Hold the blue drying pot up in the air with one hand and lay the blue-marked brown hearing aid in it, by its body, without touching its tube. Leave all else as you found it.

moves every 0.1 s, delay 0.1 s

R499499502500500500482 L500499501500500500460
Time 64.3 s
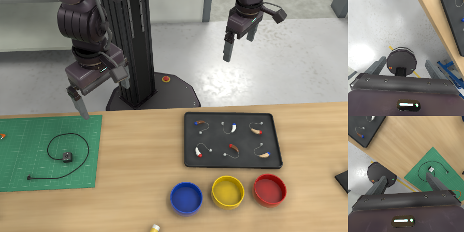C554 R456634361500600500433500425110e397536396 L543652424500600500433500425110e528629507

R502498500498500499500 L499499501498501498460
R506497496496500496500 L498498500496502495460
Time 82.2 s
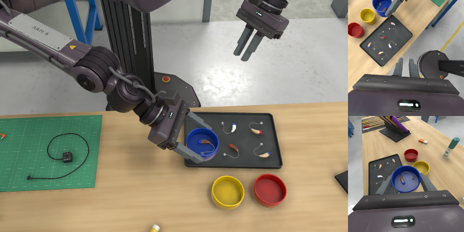C554 R512652336577557472465501406073e394598394 L537633396464589472438500578016e568567495

R485523460499518500500
R486524464499518500500
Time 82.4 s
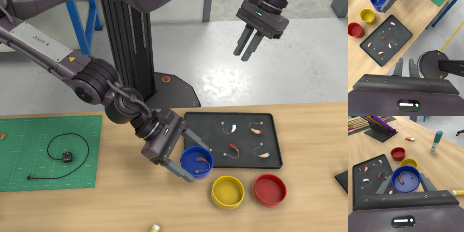C554 R509656328573558464455501410073e394600393 L537633396464589472438500578016e568567495

R488524471500517500500
R490522479500516500500
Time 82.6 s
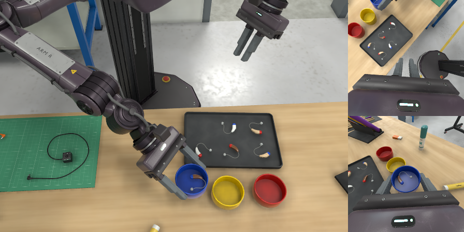C554 R506662320568557454444501417073e395605392 L537633396464589472438500578016e568567495

R494517488499510500500
R497512495499504500500
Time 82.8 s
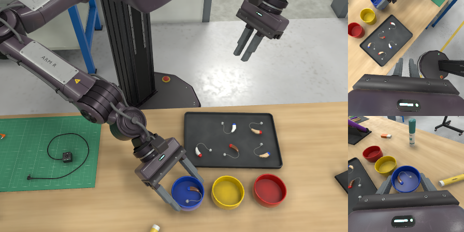C554 R504667316563557447435501424073e397609391 L537633396464589472438500578016e568567495

R499508499500502500500
R499505502
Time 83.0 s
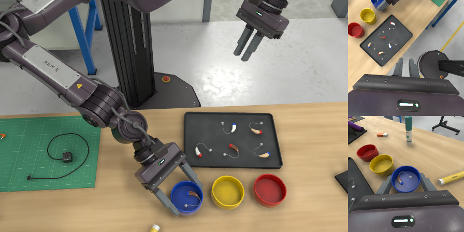C554 R504670315561557446433501425073e397611391 L537633396464589472438500578016e568567495

hold
hold
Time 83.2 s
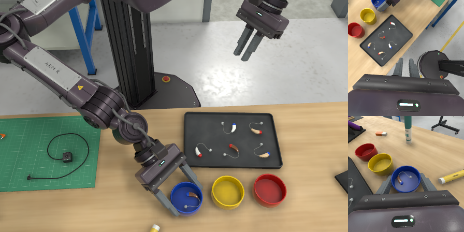C554 R504670315561557445433501426073e398612391 L537633396464589472438500578016e568567495

hold
R500499501
